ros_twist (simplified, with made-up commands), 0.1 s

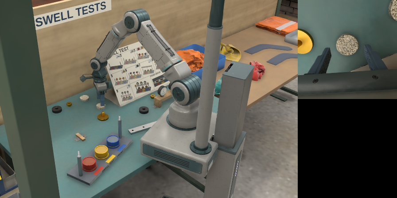R 583 -92 883, 0 0 -100, 75 -66 0, 65. Base. Camera -439 1325 1967, 39 -76 -53, -88 -47 2

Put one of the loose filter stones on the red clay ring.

twist: {linear: {x: 0.001, y: -0.001, z: -0.036}, angular: {x: 0.00, y: 0.00, z: 0.00}}
gripper: {position: 0.065}
cmd_vel: {linear: {x: 0.000, y: 0.000}, angular: {z: 0.00}}
